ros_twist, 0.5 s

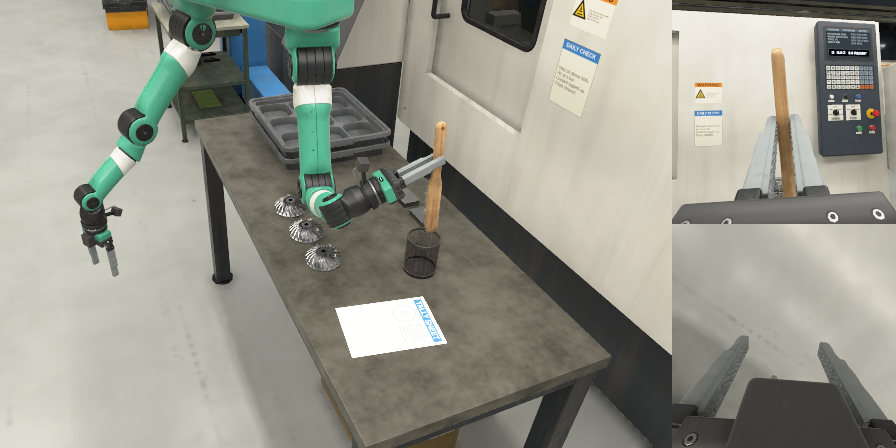R 352 -295 496, 0 0 -100, 0 -100 0, 80. L 47 572 1030, -70 57 42, 65 76 6, 13. Base. Camera 1083 992 1627, -68 -44 -58, -57 82 4

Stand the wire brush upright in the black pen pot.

right_twist: {linear: {x: 0.000, y: 0.000, z: 0.000}, angular: {x: 0.00, y: 0.00, z: 0.00}}
right_gripper: {position: 0.080}
left_twist: {linear: {x: -0.005, y: -0.006, z: -0.081}, angular: {x: -0.09, y: 0.01, z: -0.02}}
left_gripper: {position: 0.000}
cmd_vel: {linear: {x: 0.000, y: 0.000}, angular: {z: 0.000}}
